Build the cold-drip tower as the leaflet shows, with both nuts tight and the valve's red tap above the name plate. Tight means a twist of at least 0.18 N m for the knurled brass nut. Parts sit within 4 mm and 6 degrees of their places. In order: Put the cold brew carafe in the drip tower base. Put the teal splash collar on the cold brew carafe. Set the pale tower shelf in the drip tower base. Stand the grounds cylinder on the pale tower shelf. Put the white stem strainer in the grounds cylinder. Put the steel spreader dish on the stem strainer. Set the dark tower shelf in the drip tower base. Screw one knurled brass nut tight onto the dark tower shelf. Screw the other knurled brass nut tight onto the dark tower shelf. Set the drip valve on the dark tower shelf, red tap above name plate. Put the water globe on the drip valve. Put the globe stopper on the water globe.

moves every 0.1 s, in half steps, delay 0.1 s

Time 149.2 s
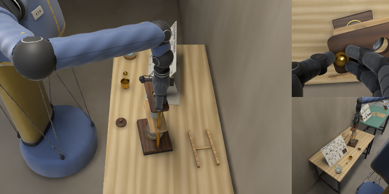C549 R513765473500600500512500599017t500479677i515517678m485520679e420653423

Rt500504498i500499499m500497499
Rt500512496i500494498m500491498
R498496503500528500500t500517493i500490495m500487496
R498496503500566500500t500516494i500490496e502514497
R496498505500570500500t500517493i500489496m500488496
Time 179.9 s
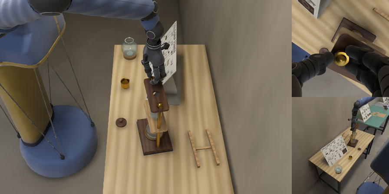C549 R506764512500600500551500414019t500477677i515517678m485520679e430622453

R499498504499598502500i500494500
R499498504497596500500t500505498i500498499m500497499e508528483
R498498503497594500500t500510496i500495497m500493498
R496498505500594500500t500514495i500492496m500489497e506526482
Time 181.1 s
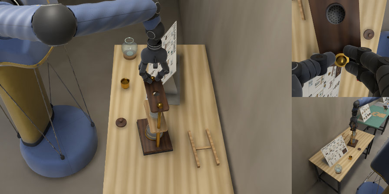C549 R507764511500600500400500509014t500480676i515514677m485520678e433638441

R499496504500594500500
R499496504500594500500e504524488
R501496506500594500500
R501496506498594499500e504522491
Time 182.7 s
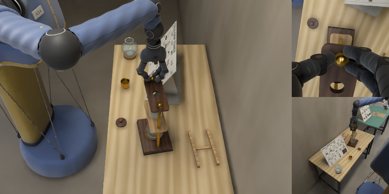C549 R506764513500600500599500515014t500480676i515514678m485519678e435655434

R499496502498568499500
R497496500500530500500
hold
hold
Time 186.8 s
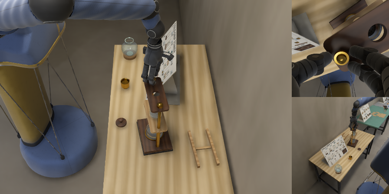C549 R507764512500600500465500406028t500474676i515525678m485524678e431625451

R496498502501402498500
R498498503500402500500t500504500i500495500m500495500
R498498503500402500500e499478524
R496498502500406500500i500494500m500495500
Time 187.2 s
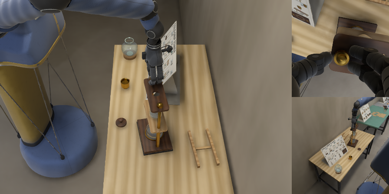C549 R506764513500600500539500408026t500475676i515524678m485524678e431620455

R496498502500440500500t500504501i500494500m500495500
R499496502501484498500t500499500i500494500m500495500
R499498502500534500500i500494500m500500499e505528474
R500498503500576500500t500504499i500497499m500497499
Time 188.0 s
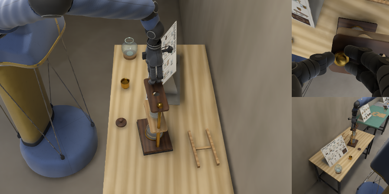C549 R507764513500600500510500400015t500479676i515515678m485518678e431625451

R499496502497598500500i500492497e507528480
R499498502500596500500m500489497
R498498503500596500500e504528481
R498496503500594500500
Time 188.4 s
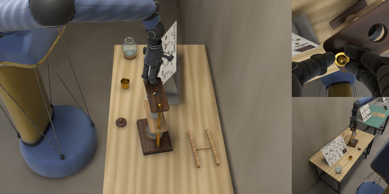C549 R507765512500600500447500415015t500480676i515515678m485519678e432629447

R498498503499594502500
R498498503499594502500e507528488
R498498503497594500500
R498498503498594499500
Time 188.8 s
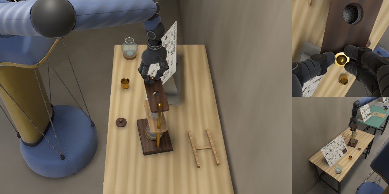C549 R507764512500600500404500472015t500480676i515515678m485518678e432634444

R498498503500594500500e504526485
R498498503500594500500
R499498504499594502500
R499498504499594502500e506524489
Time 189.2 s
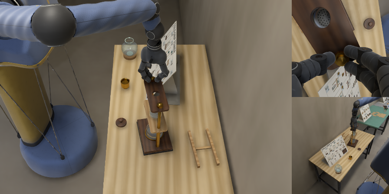C549 R507765511500600500409500542015t500480676i515515678m485518678e432639440

R499496504500594500500
R499498504500594500500e504524488
R499498504500594500500
R499496504499594502500e504522491
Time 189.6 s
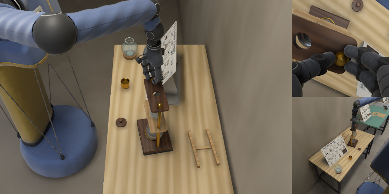C549 R506765511500600500460500592014t500480676i515515678m485518678e433644438

R499498504499594502500
R499498504498594499500e503520492
R499496504498594499500
R499498504500594500500
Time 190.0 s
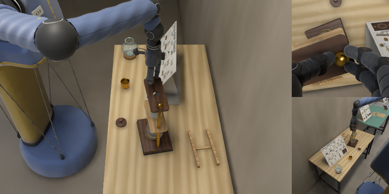C549 R506765512500600500539500592014t500480676i515515678m485518678e434649436

R499498504500594500500i500493497m500489495e503522492
R499496504500594500500
R499496504499594502500e504516495
R500496503499596502500
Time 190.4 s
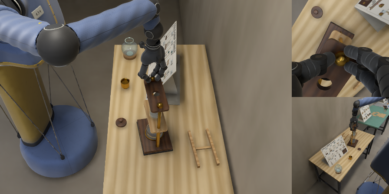C549 R506765512500600500590500543014t500480676i515515678m485518678e434653434

R499496504500596500500
R499496504498588499500e500518490
R499498502498554499500
hold
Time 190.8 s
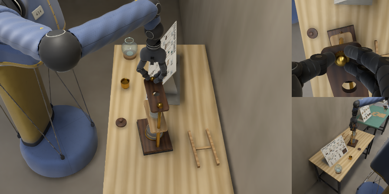C549 R506765512500600500598500483014t500480676i515515678m485518678e435656433

R499496502
hold
Rt500509496i500495498m500492497
R499496502500500500500t500503499i500498499m500497499e499494502
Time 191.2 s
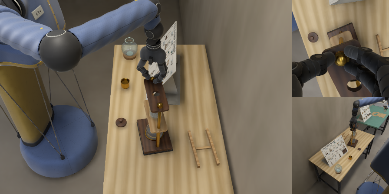C549 R506765512500600500597500475014t500480676i515515678m485518678e435656433

Rt500499500i500501500m500501500e496484505
Rt500498500i500502500m500502500
Rt500497500i500504500m500504500
Rt500496500i500504500m500504500
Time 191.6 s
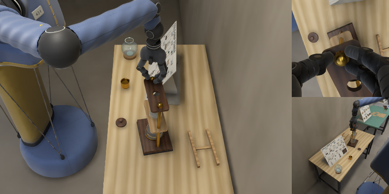C549 R506765513500600500597500475019t500477676i515517678m485520678e435654434

Ri500504500
Rt500499500i500503500
R498496503500494500500i500504500e499494502
R498496503500462500500m500501500e497478508
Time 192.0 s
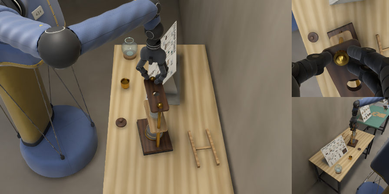C549 R506765512500600500597500475026t500474676i515521678m485523678e434654434

R498494503500430500500
R499494502500414500500e496482505
R500496500501408498500i500501500
R499496502501406498500e496484505
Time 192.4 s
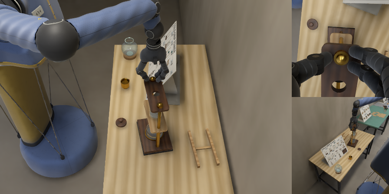C549 R506764512500600500596500528027t500475676i515524678m485524678e434649436

R497498500500406500500t500499500
R500496503500406500500e498484509
R500496500500406500500
R500496500500406500500e497484508
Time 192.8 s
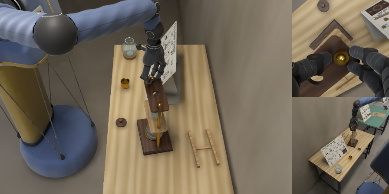C549 R506764512500600500545500589028t500474676i515524678m485524678e433643438

R500496503501408498500
R500496503501412498500e502500501
R499498502500414500500
R500498503500410500500
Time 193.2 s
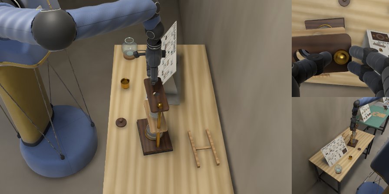C549 R507764511500600500486500599028t500474676i515524678m485524678e432641439

R499498504500408500500e500484510
R499496504501406498500
R499496504500406497500e499482512
R499498504500406497500
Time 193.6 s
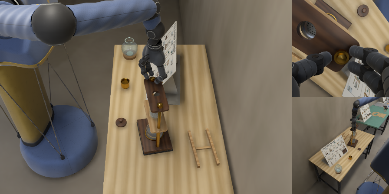C549 R507764512500600500419500559028t500474676i515524678m485524678e432637442

R499498504500406500500e499480514
R499496504500406500500
R499496504500406500500e499480514
R499496504501406498500
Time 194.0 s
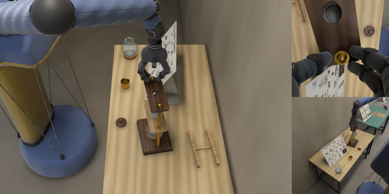C549 R507764512500600500400500490028t500474676i515524678m485524678e432631446

R498496503501406498500e498480513
R498498503500404500500
R496498505500402500500e500478520
R496496505500402500500
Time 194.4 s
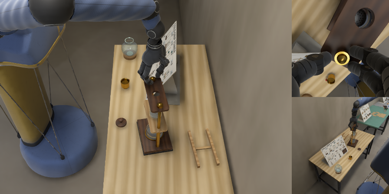C549 R507764512500600500426500432028t500474676i515524678m485524678e432627449

R496496505501402498500e497478518
R496496502501402498500
R496498502500402500500
R496500502500402500500e500480523
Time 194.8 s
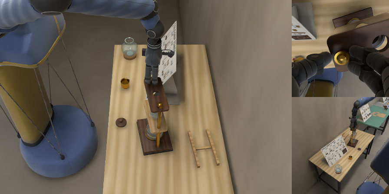C549 R507764513500600500502500400028t500474676i515524678m485524678e431620455

R498498503501402498500t500505500i500496500m500495500
R498498503501400498500e499478522
R497498500500406500500i500496500
R497498500500440500500t500505500i500496500m500495500
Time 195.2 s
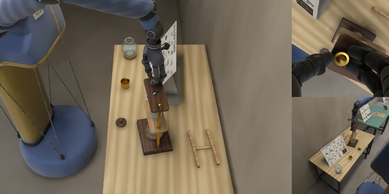C549 R506764512500600500570500428020t500478677i515521678m485520678e430614460

R498498503500484500500t500499500i500496500m500495500
R499498502500534500500t500499500i500496500m500501500e504528475
R500498503500578500500i500496500m500501500
R500498503500596500500i500496500
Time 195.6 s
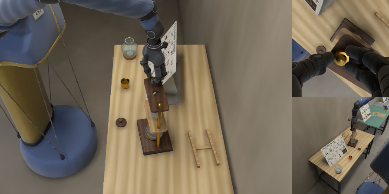C549 R506765512500600500554500416018t500477677i515517678m485519678e430618457

R500496503499598502500t500504499i500499500m500496499
R499498504499598502500t500509497i500496498m500492497e510530477
R499498504500598500500t500513495i500493496m500488496
R498498503498598499500i500492496e506528479
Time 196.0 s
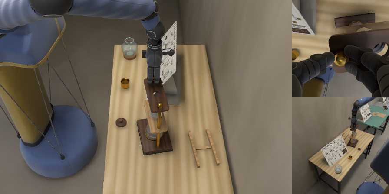C549 R507764512500600500491500400015t500480676i515515678m485519678e431623452

R499498502497600500500i500492497m500489496
R499498502499598502500
R498496503500596500500e504528481
R498496503500594500500
